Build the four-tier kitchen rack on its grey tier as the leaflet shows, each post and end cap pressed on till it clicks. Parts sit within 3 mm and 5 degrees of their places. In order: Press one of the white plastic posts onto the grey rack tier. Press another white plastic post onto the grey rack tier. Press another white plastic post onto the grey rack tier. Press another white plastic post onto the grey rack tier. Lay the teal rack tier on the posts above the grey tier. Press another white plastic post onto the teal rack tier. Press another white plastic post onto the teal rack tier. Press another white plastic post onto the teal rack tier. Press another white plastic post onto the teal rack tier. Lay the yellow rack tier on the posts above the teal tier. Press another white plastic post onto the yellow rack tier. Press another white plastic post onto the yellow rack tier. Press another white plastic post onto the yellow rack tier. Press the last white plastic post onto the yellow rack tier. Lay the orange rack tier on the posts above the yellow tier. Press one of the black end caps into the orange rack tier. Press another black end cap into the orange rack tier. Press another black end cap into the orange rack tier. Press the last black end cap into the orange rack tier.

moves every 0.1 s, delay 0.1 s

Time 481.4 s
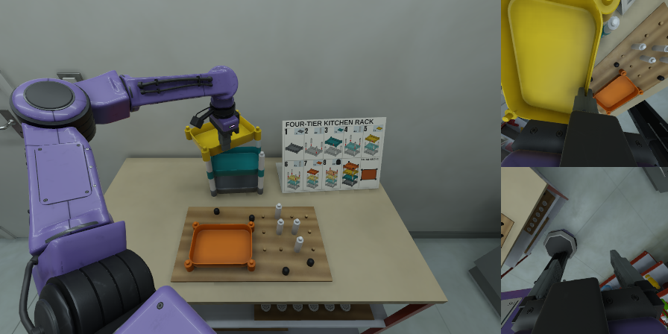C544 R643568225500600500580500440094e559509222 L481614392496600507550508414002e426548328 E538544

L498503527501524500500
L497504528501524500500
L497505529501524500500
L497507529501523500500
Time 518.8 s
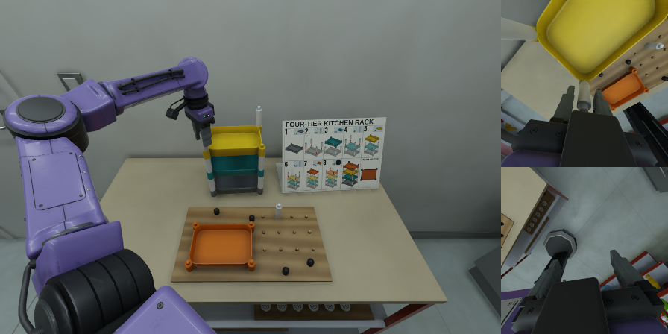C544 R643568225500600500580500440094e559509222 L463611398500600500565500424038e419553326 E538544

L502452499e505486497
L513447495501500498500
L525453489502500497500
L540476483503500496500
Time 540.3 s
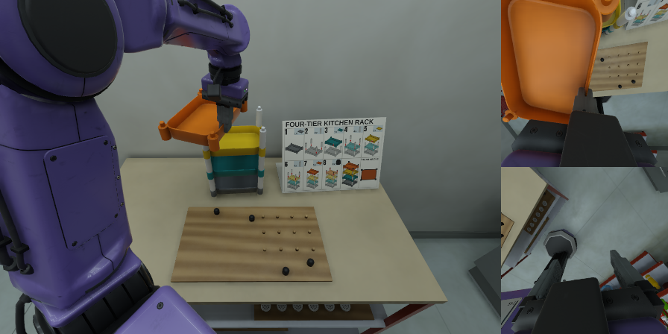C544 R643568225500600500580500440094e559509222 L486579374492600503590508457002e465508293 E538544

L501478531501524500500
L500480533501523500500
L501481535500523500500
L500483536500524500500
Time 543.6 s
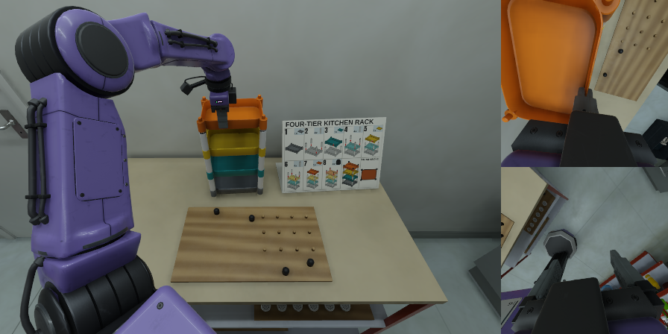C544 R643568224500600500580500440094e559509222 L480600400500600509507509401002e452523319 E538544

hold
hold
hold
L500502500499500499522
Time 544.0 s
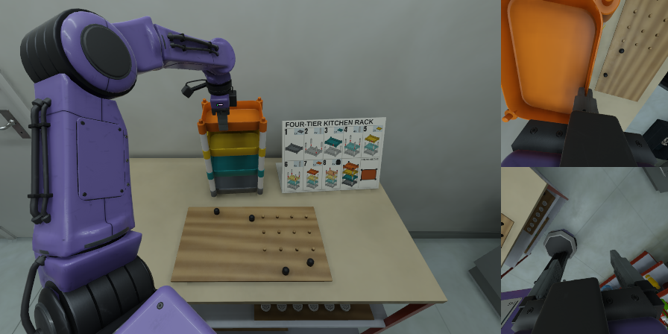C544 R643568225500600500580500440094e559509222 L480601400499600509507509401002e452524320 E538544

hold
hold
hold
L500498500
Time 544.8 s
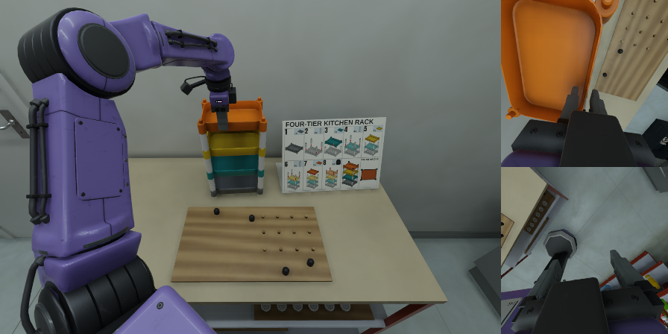C544 R643568224500600500580500440094e559509222 L481596400500600508507508401024e452523318 E538544

L515460479499495500500
L524484465499493500500
L530515456498492500500
L530536456498491500500
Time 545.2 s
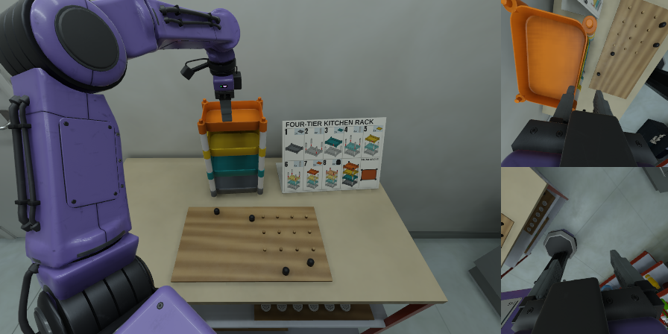C544 R643568225500600500580500440094e559509222 L487588391500600508515508401038e455517311 E538544

L527551460498491500500
L524558464498490499500
L522562468498490499500
L520564471498490499500
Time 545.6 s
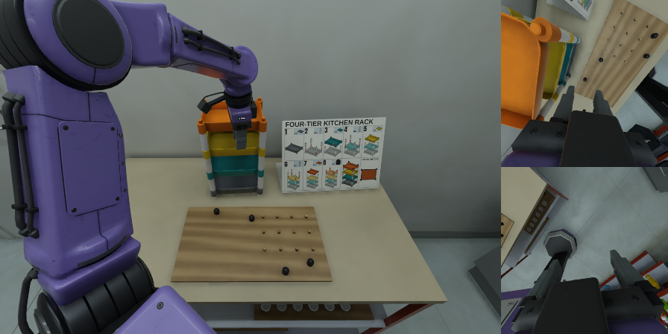C544 R643568225500600500580500440094e559509222 L496606378499600506526506404038e460515308 E538544

L517566474498490499500
L515568478498490499500
L511569482498490499500
L509571486498490499500
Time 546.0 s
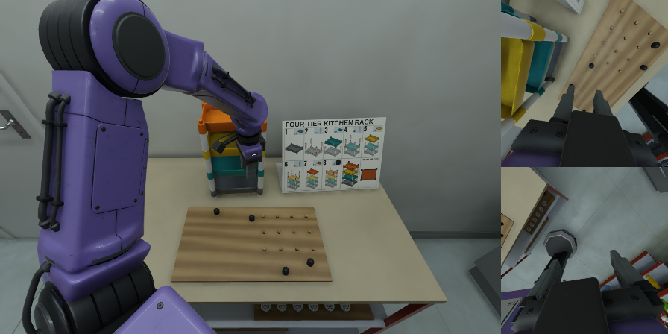C544 R643568225500600500580500440094e559509222 L502629370499600503537503407038e469520314 E538544

L506571490498490499500
L504572494498491499500
L502571497499492499500
L501568499499493499500
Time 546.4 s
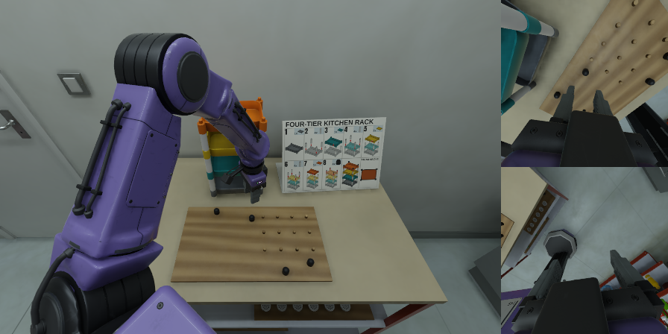C544 R643568225500600500580500440094e559509222 L504656367500600500548500412038e477532323 E538544

L500555500500495500500
L500540500500497500500
L500522500
hold
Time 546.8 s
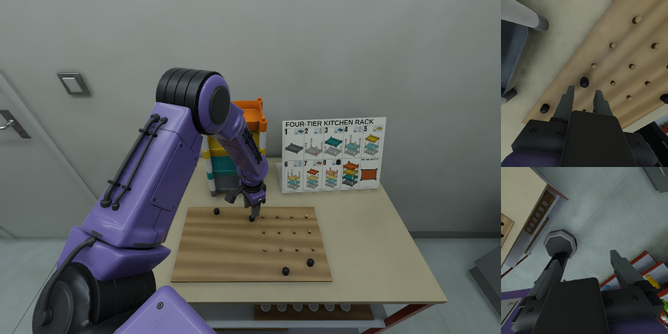C544 R643568224500600500580500440094e559509222 L504669367500600500551500414038e482543329 E538544

hold
hold
hold
L500506501
L500512500
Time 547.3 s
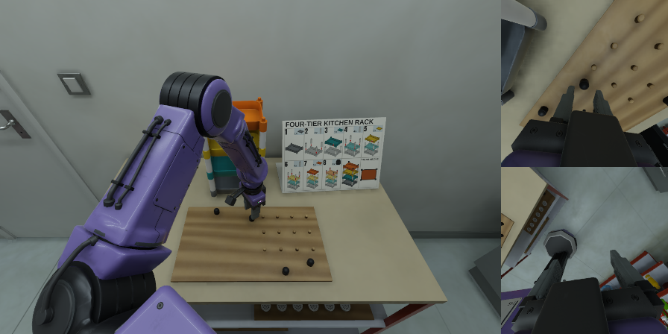C544 R643568225500600500580500440094e559509222 L504670367500600500551500414038e482543329 E538544

L500521500
L500525500
L500525500
L500519500
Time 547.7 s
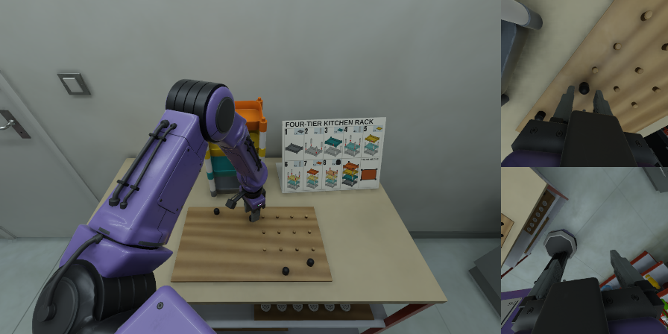C544 R643568225500600500580500440094e559509222 L504677367500600500551500414038e483549332 E538544

L500511500
hold
L500501500
L500500500500499500462
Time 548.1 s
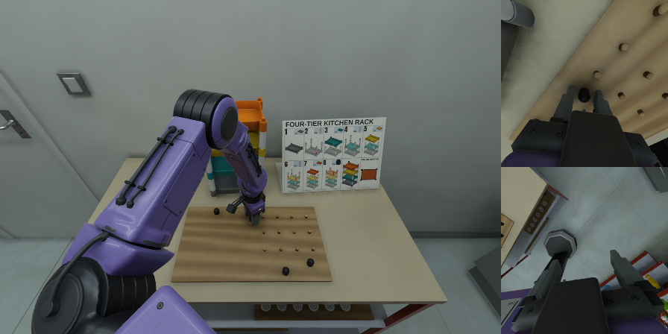C544 R643568225500600500580500440094e559509222 L504681367500600500551500414038e484552333 E538544

hold
hold
hold
hold
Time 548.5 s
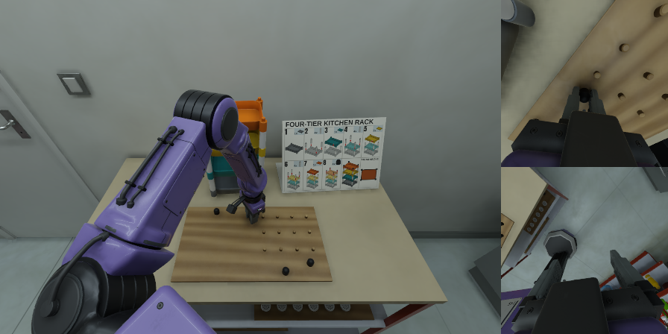C544 R643568225500600500580500440094e559509222 L504681367500600500552500415021e484552333 E538544

hold
L500492500
L500483500
L500466500
L500451499
L500438499
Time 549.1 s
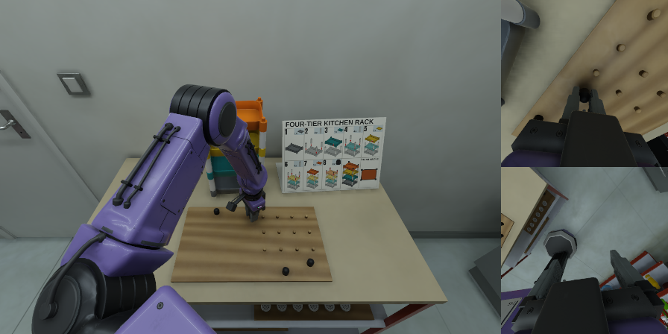C544 R643568224500600500580500440094e559509222 L504674367500600500552500415021e482544330 E538544

L499431499500501500500
L499428499
L499427500
L500426502
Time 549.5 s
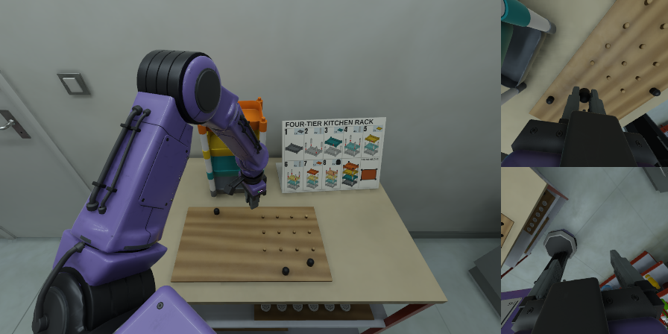C544 R643568225500600500580500440094e559509222 L504648367500600501551501414021e476528321 E538544

L501427503
L502427507
L503428511
L504429517
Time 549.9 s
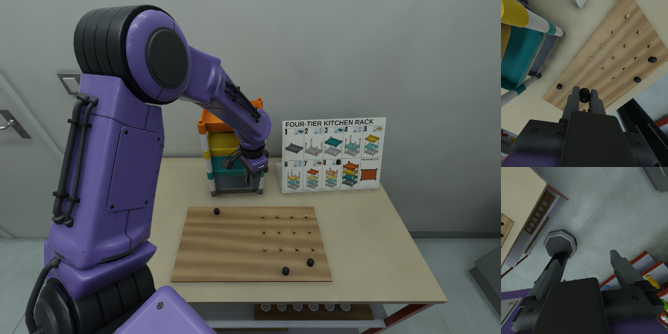C544 R643568225500600500580500440094e559509222 L504626369500600501551501414021e470518311 E538544

L506431523
L508434531
L510438538
L512444545
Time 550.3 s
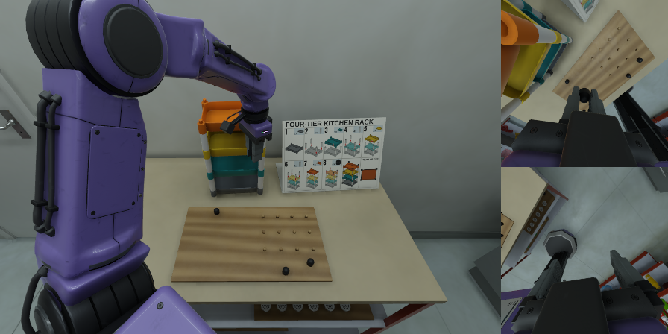C544 R643568225500600500580500440094e559509222 L506603377500600500551500414021e468516309 E538544

L514450551
L514458553
L514465553
L510481541
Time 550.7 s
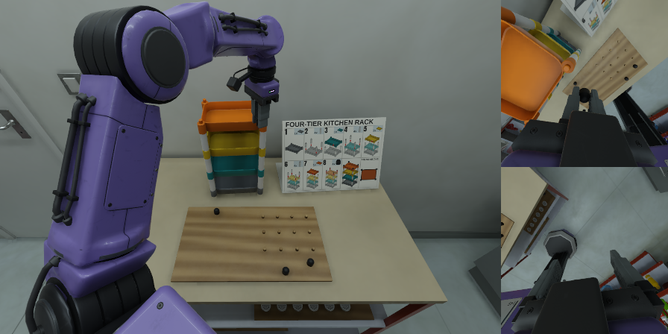C544 R643568225500600500580500440094e559509222 L510586393500600500551500414021e474526320 E538544

L506500526
L502510512
hold
L500503501
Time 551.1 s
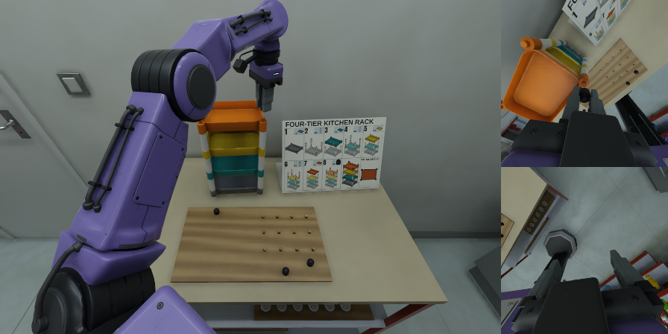C544 R643568224500600500580500440094e559509222 L512585401500600500551500414021e477534325 E538544

hold
hold
hold
L500500500
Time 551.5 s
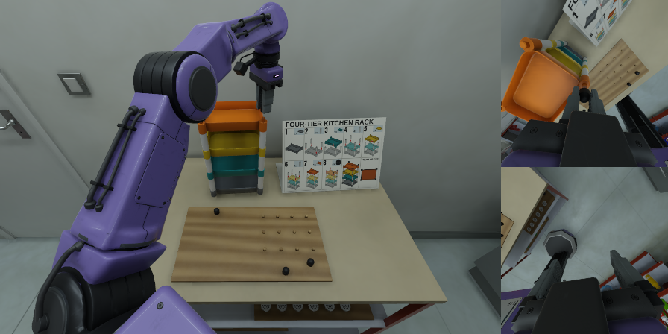C544 R643568225500600500580500440094e559509222 L512585402500600500551500414021e477534326 E538544

L500502499
L499507499499500501500
L499513499
L499517500
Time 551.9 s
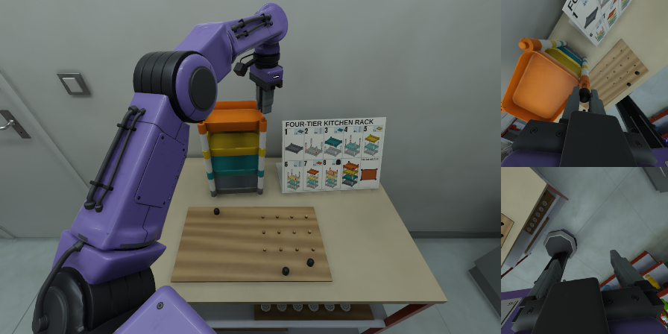C544 R643568225500600500580500440094e559509222 L512587402499600500551500414021e477535326 E538544

L499518500
L499517500
L500515500
L500514500
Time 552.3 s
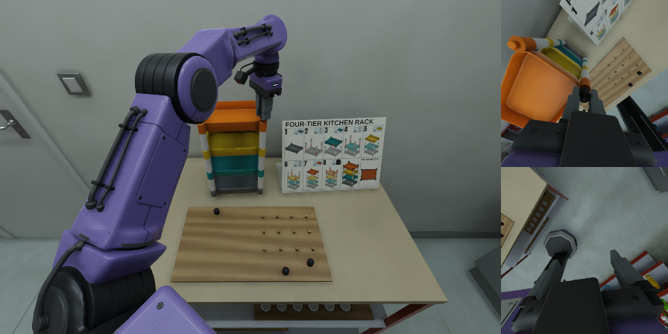C544 R643568224500600500580500440094e559509222 L512593402499600499551500414021e477535326 E538544

L500512501
L500511501
L500510502499500501500
hold
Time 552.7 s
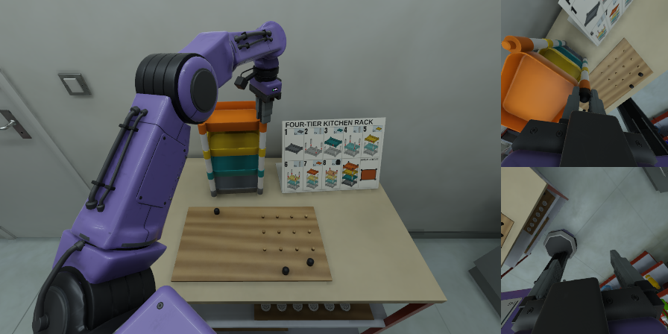C544 R643568225500600500580500440094e559509223 L512594403499600500551501414021e477535327 E538544

hold
hold
L500504501
L499498500
L500497500
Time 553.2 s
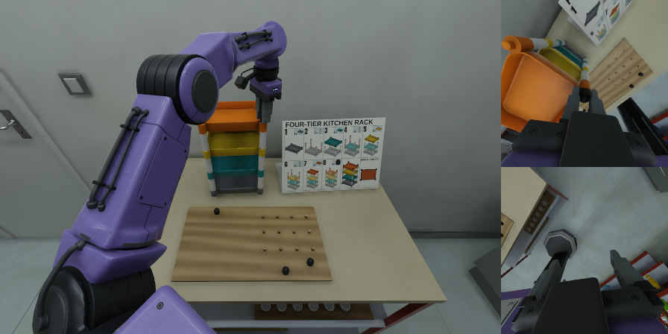C544 R643568225500600500580500440094e559509223 L512594402499600500551500414021e477535327 E538544

hold
hold
hold
hold
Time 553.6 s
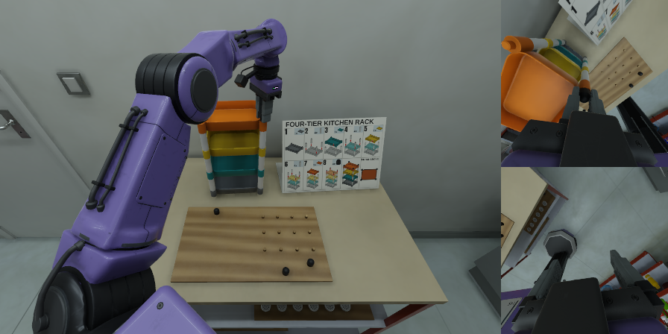C544 R643568225500600500580500440094e559509222 L512593402499600499551500414021e477535326 E538544

hold
hold
L499501500
L499503500
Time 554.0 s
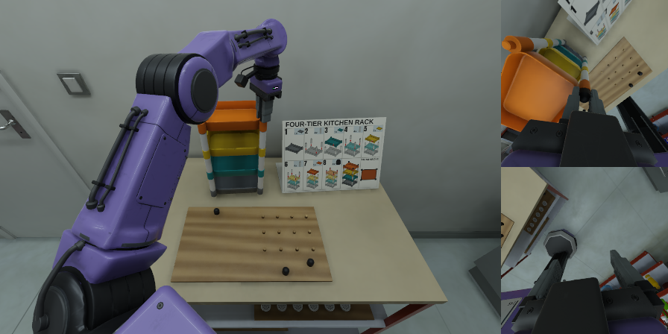C544 R643568224500600500580500440094e559509222 L512593402499600499551500414021e477535326 E538544

hold
L500501500500500500517
hold
L500500500
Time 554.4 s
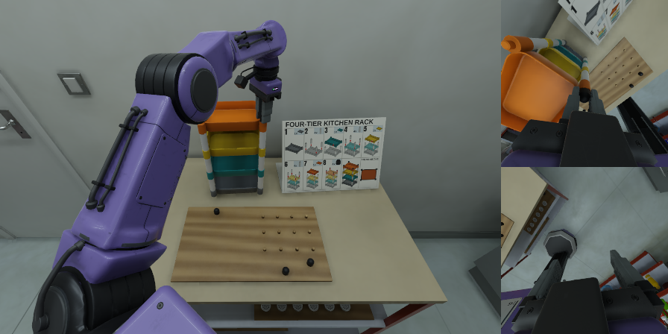C544 R643568225500600500580500440094e559509222 L512594402499600499551500414037e477535326 E538544

hold
L500498499
L500492499
L498484498
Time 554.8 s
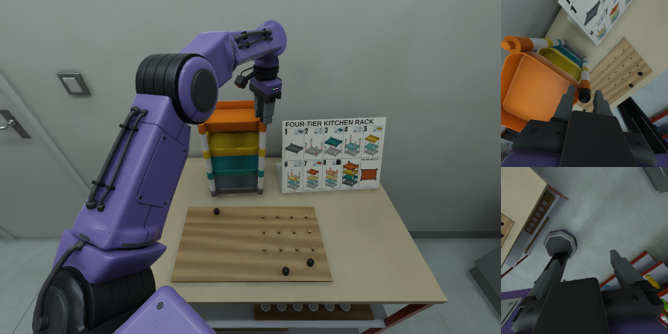C544 R643568225500600500580500440094e559509222 L512594402499600499551500414038e477535326 E538544

L486479491
L472480482
L456490473
L447501467
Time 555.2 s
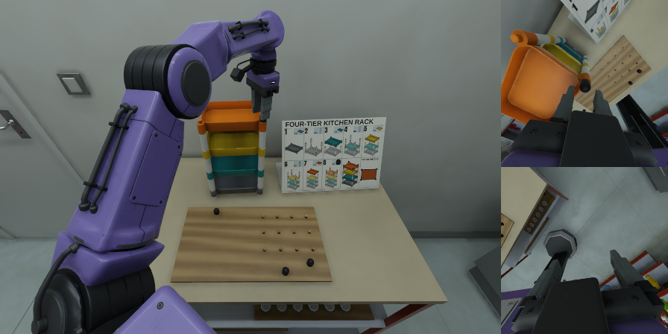C544 R643568224500600500580500440094e559509222 L507588398499600499551500414038e471526320 E538544

L442510464
L443516464
L446524466
L450533468
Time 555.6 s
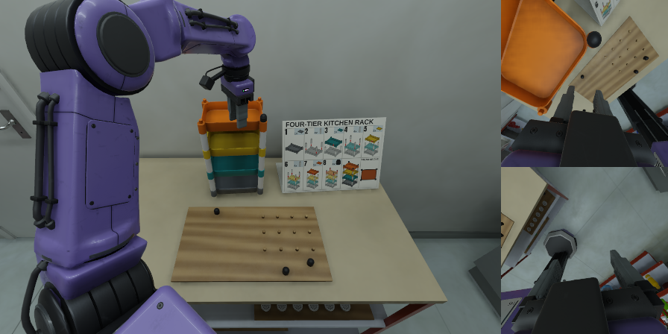C544 R643568225500600500580500440094e559509222 L486592385499600500551500414038e457516310 E538544

L457544472
L464552477500500500500
L473560483
L481564488
